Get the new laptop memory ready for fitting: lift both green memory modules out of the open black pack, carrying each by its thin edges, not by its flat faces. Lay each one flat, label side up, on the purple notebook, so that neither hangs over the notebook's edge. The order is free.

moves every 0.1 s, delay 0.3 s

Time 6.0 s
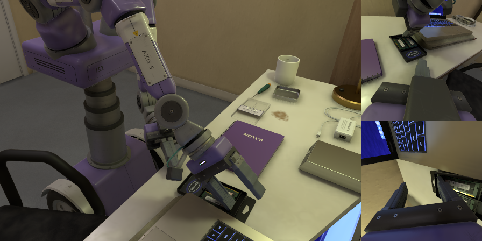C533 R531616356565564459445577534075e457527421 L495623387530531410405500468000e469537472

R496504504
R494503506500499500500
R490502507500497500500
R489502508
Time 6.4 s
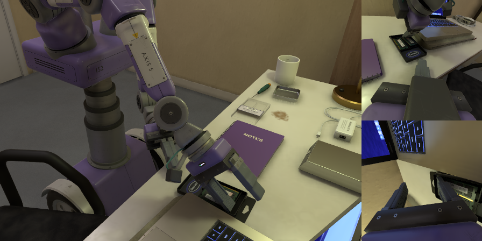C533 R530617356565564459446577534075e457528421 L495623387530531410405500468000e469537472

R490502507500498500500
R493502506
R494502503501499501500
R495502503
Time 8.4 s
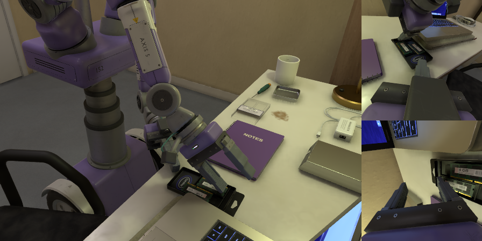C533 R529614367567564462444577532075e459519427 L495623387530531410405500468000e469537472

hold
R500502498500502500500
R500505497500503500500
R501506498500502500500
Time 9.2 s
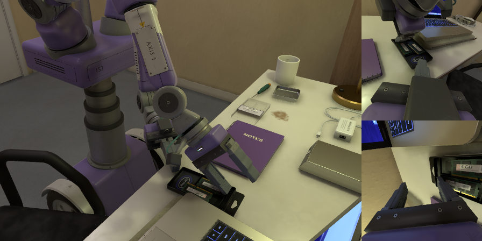C533 R531616367565564460445577533075e462521429 L495623387530531410405500468000e469537472

R497503502
R494503503
R494501503
R493501503
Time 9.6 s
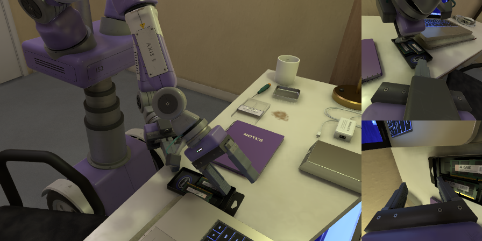C533 R530617368565564460445577533075e462522429 L495623387530531410405500468000e469537472

R492502504
R492502504
R494502504
R496501502
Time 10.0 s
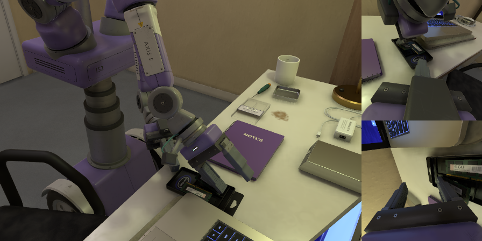C533 R528617369566564460445577533075e463521430 L495623387530531410405500468000e469537472

R499498501 L500499501501500500500
R501495500 L499494509503499501500
R502491499500500501500 L498487518505499503500
R500492499500501505500 L500480529508498504500
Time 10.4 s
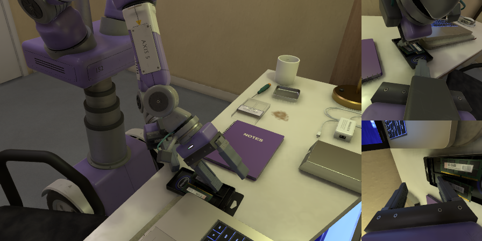C533 R526617370565564460445577533075e463519431 L495623387530531410405500468000e469537472

R498495500501502510500 L504477538511498505500e502449513
R495497502501503514500 L508477542512498505500
R492499503500504517500 L512479543512498505500
R491500503500504518500 L516481543511497505500
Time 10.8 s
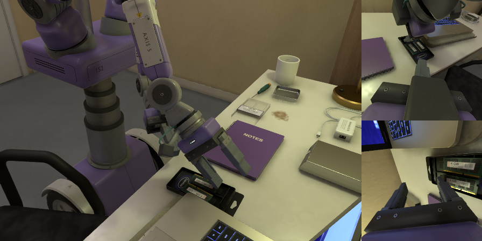C533 R526614370561568460441573534075e462516431 L495616397531541414406499466000e470525474

R491501503500503517500 L518482543511497505500
R489502503501503517500 L519484543511498505500
R489503504501504518500 L522485543510498504500
R489504504500504518500 L524486543510498504500
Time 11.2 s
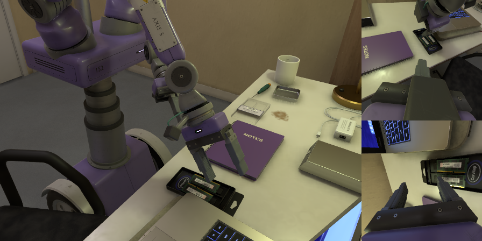C533 R523613371540581458427556538075e460512431 L501607416530557424407498462000e474505483

R489505504500504518500 L525487542510498504500
R489505505501504517500 L526489541509498504500
R489506504501504517500 L527490541508498504500
R490506504500504518500 L528491541508498504500
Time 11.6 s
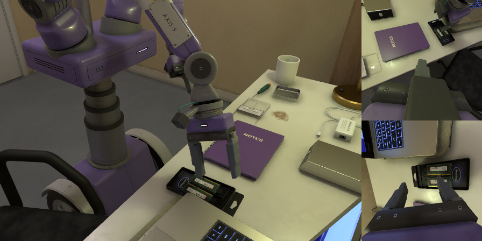C533 R518615373515589457417535543075e460514430 L511600435528570434409499460000e482491497

R491506504500503518500 L530493540508499504500
R492505503500503515500 L531494539508499503500
R493505501500503513500 L531495537507498503500
R496504500500502510500 L528497532505499503500
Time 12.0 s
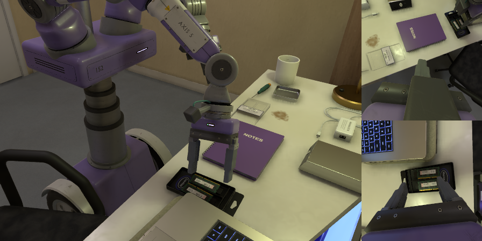C533 R513617375488590458413511548075e465523432 L523596453525579445410499457000e491483513

R498503501500501506500 L525499527504499502500
R499501501500501503500 L519500519503499501500
L512500512502500501500
L505500506
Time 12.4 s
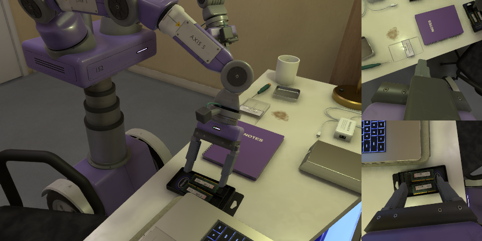C533 R511619375471587460414495551075e469536434 L537594468523585453411499455000e500482530

hold
L500500499
hold
R500501500
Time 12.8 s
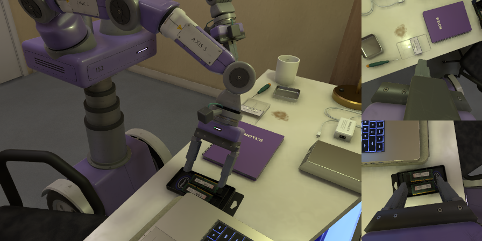C533 R511619376469586460415494552075e470539434 L541594473522587455411499455000e504483537

R499505499500498500500
R499510499500497500500
R499510499
R500509500
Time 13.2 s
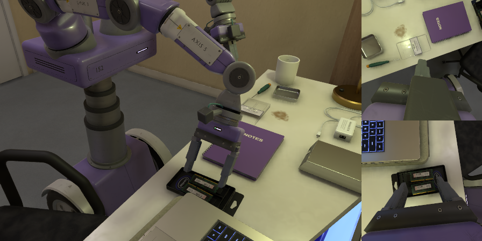C533 R511619375469586460415494552075e470539434 L541594473522587455411500455000e504483537

R500506500
R500504500
hold
hold
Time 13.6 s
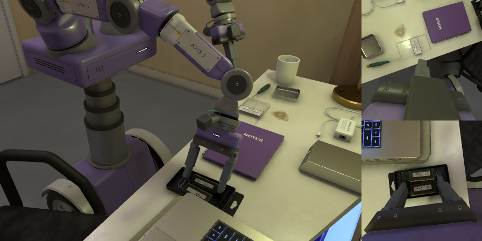C533 R511624375470586459414494550075e470541434 L541594473522587455411499455000e504483537

R499502500501500500497
hold
hold
R499502500500500501497
